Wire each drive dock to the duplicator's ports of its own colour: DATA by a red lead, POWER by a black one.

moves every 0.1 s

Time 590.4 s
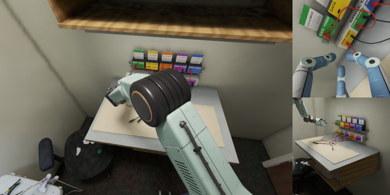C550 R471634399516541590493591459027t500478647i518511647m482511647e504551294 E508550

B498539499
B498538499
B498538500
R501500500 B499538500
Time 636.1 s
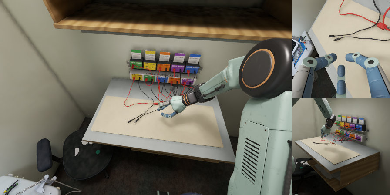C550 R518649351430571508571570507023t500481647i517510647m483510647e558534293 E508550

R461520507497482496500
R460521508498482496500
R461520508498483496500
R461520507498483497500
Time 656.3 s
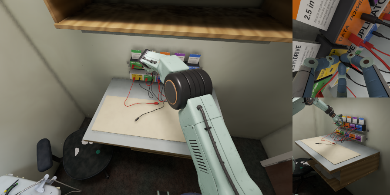C550 R508632431516571568485570430008t500486644i512500644m492507644e525562311 E508550

Rt500471508
hold
hold
hold
hold
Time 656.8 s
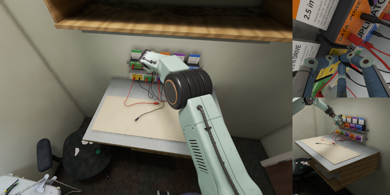C550 R508632431516571569485570431008t500486645i512499644m492506644e525562311 E508550

R500501506
R501501504
hold
hold
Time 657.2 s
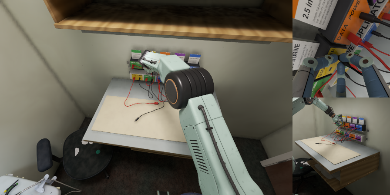C550 R508632430516571569485570431009t500483646i511498644m492504643e525560310 E508550

R501500506t500497501i501503498m500501498
Ri510506499m490506499
Rt500495501i510506499
Rt500491503i510505498m490505498
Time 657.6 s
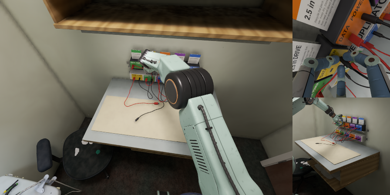C550 R508632431516571569485571431018t500487643i519503642m484509642e525561310 E508550

Rt500486505i509504500m491505500
Rt500482506i505502501m495502501
Rt500478507i502501502m499501502
Rt500476508i499500501
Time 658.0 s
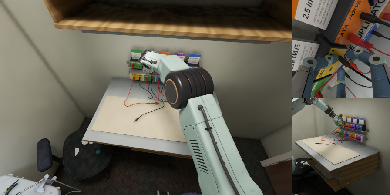C550 R509632431516571569485570431028t500484644i525506643m478512643e525561310 E508550

Rt500474508
Rt500473508
Rt500473507
hold
R501500506t500495500i498507503m498501503
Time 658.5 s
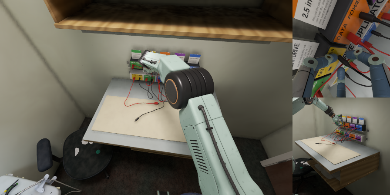C550 R508632430516571569485570431028t500482647i524505643m480512643e525560310 E508550

R501500502t500496500
R501500497501500499500i497505503m500500503
R501501493507500498500i497500501m502499501
R500503493513499497500t500497501i500501500m500501500
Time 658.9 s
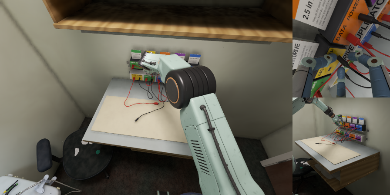C550 R509632428517568572486574434031t500480646i521512647m478512647e525557307 E508550

R498504493516498497500t500498500i498499500m502499500
R498505494517498497500t500499500m502499500
R498504495517498498500
R498504495517498498500
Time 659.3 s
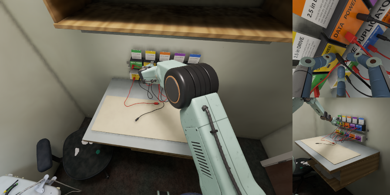C550 R509634426518548586491588453029t500478646i520511647m480512647e524555306 E508550

R498504495517498497500
R498503496517498497500
R498504495518498497500
R498505495517498498500
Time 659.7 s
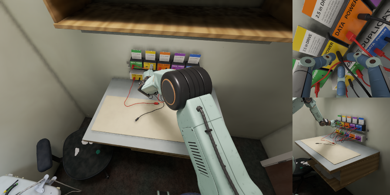C550 R508635424517524596497597477028t500478646i519511647m481511646e522559308 E508550

R498502497511499499500
hold
hold
hold
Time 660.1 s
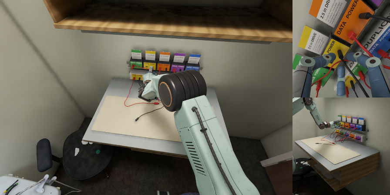C550 R507635424516514598498599486028t500478646i519511647m481511646e521562309 E508550

hold
R502500502t500505500i496498500m504497500
R504500502500501500500
R503500502t500505500i496497500m504497500
Rt500505500i495497500m504498500
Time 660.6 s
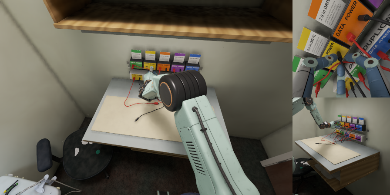C550 R508635424517514598498599486020t500483646i516509647m484509647e521562309 E508550

Rt500505500m504498500
R499499500t500505500i495497500m505498500
Rt500504500i495497500m505497500
R499498500t500503499i496498498m504498498
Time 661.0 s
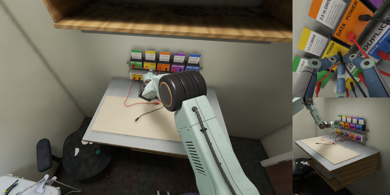C550 R508635424517514598498599486008t500489647i510506647m489506647e521562309 E508550

R500499502t500511494i486492491m514492491
R500499504t500512494i485492491m514492491
R501500504t500512494i484491490m515491491
R501499505t500515491i479488485m520488486
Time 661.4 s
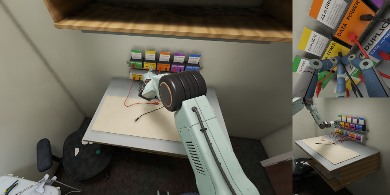C550 R508634425517514598498599486002t500492645i508505645m492505645e521562309 E508550

R501500507t500516491m521488485
R502500508t500515491m520488486
R502500510t500514492i480489486
R502499511m519488487
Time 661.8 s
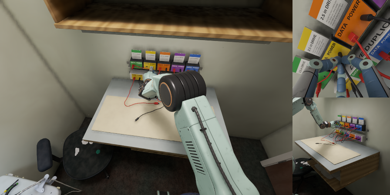C550 R508634426517514598498599486001t500493645i508504645m492505645e521563310 E508550

R503499512
R503500510
R502500510
hold
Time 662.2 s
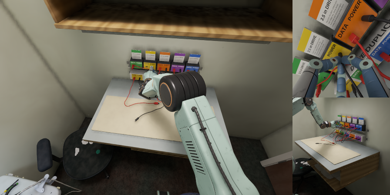C550 R508634427517514597498599486001t500493645i508504645m492505645e522563311 E508550

hold
R501500507
R501500505
R500500502
R500500500
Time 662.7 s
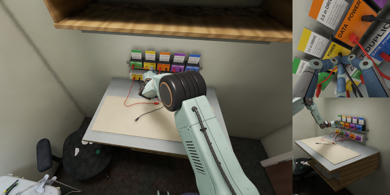C550 R508634426517514598498599486001t500493645i508504645m492505645e522563310 E508550

R500500500
R500500499
Ri481490487m519489487
hold
Rt500513493i482490488m518489488
Rm517490488
Rt500512493i483491489m517490489
R500500500t500507496i489494493m511494493
Rt500495499i501501498m499500498
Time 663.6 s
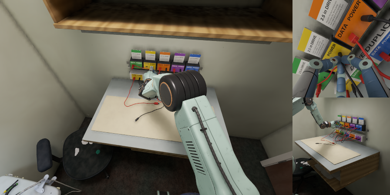C550 R508634426517514598498599486001t500492645i508504645m492505645e521563309 E508550

Rt500488501i510506501m491505501
R500500499t500487502i511508502m489507502
Ri510507502
R500500498i504503501m496503501
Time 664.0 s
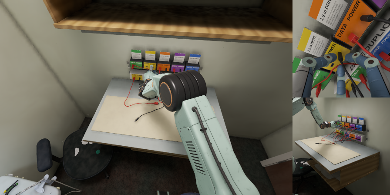C550 R508634426517514598498599486025t500479647i518510647m482510646e521563309 E508550

R499500493t500499500
R498500488
R497500480t500501500
R496500472499500500500
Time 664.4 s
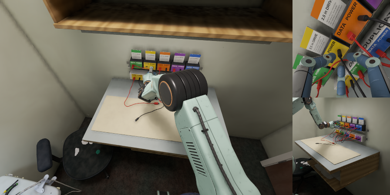C550 R508634420517514598498599486027t500478647i519511647m481511647e521560307 E508550

R494498465492500502500
R493498459485500503500
R493497457482500503500
R494498462482500503500
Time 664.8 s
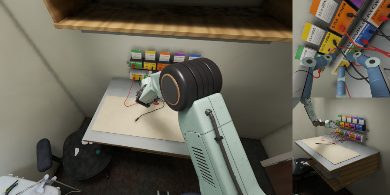C550 R505634406516528595495596472027t500479647i519511647m481511647e520546298 E508550

R496499477488500502500
hold
hold
hold
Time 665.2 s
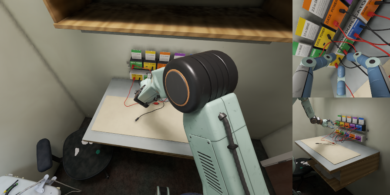C550 R504634397515541590493591460027t500479647i519511647m481511647e521540294 E508550

B500501500
B500505500
B500512500
B500519500
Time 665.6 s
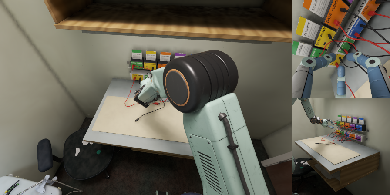C550 R503634397515541590493591460027t500479647i519511647m481511647e520540294 E508550

B500526500
B500530500
B500531500
B500529500
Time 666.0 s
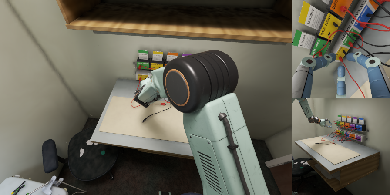C550 R504634397515541590493591459027t500479647i519511647m481511647e521540294 E508550

B500525500
B500519499
B501511499
hold
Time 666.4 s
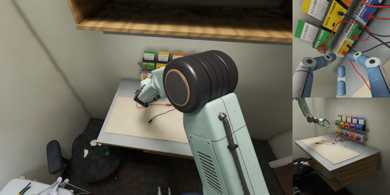C550 R504634397515541590493591460027t500479647i519511647m481511647e522540294 E508550

hold
hold
hold
hold
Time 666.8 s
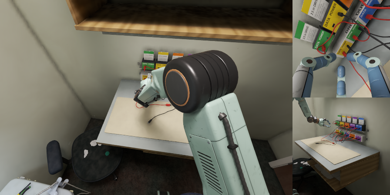C550 R503634397515541590493591460027t500479647i519511647m481511647e521540294 E508550

hold
hold
R502501490499508501500
R503503480498516503500
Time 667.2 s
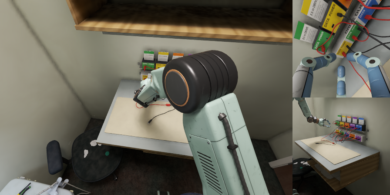C550 R504634396518542589490591459027t500479647i519511647m481511647e520540294 E508550

R503503476498519503500
R503504476498519502500
R504504475497519503500
R504504475497520503500
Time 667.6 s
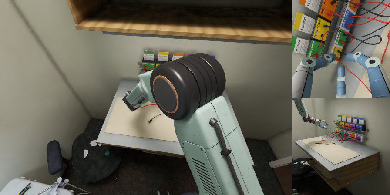C550 R506636387537545581477589461027t500479647i519511647m481511647e514540291 E508550

R505505476497520503500
R505507477497520503500
R506509479497519502500
R507511480497519502500
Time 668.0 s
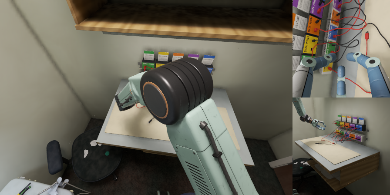C550 R509639375558551564461586467027t500479647i519511647m481511647e510543290 E508550

R509513483498519503500
R510516485498520503500
R510518488497520503500
R511519491497519503500
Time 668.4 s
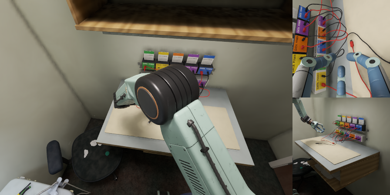C550 R512644368570555546450583476027t500479647i519511647m481511647e507549294 E508550

R512521493498519503500
R512521494498518503500
R512521495497519503500
R513521497497519503500
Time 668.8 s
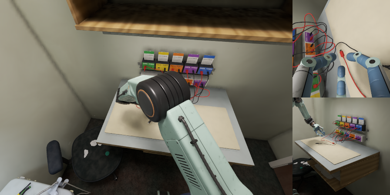C550 R518655364578560519441580490027t500479647i519511647m481511647e507558300 E508550

R513521499498518503500
R514522500498518503500
R515524503498515502500
R516526507499511502500
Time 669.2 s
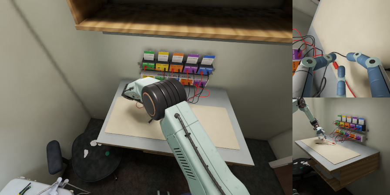C550 R524664363577563497437577503027t500479647i519511647m481511647e510570307 E508550

R515524510499506501500
R513519510
R508511507
hold
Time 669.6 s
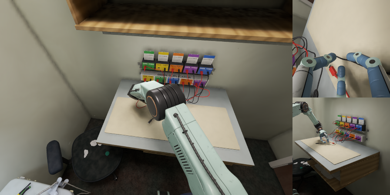C550 R529673367576564492436577506027t500479647i519511647m481511647e512578311 E508550

hold
hold
R503500507501498500500
R506500515500496500500
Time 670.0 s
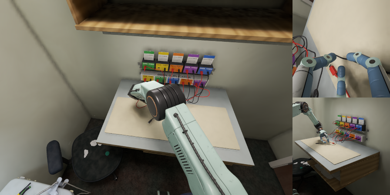C550 R530673368576564493436577506027t500479647i519511647m481511647e513578312 E508550

R508500521500497500500
R509501523
R509502522
R508502520
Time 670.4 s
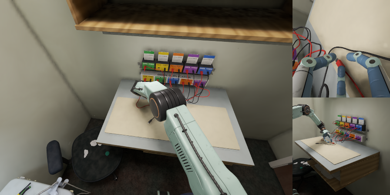C550 R534673377576564495436577504027t500479647i519511647m481511647e515585314 E508550

R507502515500499500500
R506504511
R504505507
R502506503
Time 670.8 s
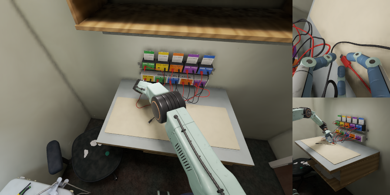C550 R536675383576564495436577503027t500479647i519511647m481511647e517591316 E508550

R501507501
R500508500
R500507500
R500506500m501500500
